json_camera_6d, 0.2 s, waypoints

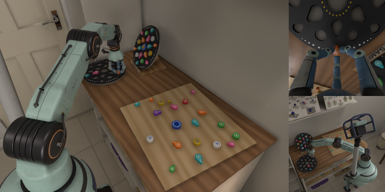R -160 -155 1217, 4 75 67, 86 -37 36, 15, tips 0 -15 146, 13 7 146, -14 8 145. Base. Camera 721, -5 -75 -66
{"arm": {"position": [-0.160, -0.155, 1.217], "rotation": [-0.510, -0.555, 0.657, 0.859, -0.369, 0.356], "gripper": 0.015, "thumb": [0.000, -0.015, 0.146], "index": [0.013, 0.007, 0.146], "middle": [-0.014, 0.008, 0.145]}, "base": [0.000, 0.000, 0.000]}

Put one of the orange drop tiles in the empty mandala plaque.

{"arm": {"position": [-0.161, -0.150, 1.222], "rotation": [-0.498, -0.553, 0.668, 0.866, -0.362, 0.347], "gripper": 0.000, "thumb": [0.000, -0.002, 0.139], "index": [-0.004, -0.004, 0.136], "middle": [0.001, -0.001, 0.136]}, "base": [0.001, -0.001, 0.000]}
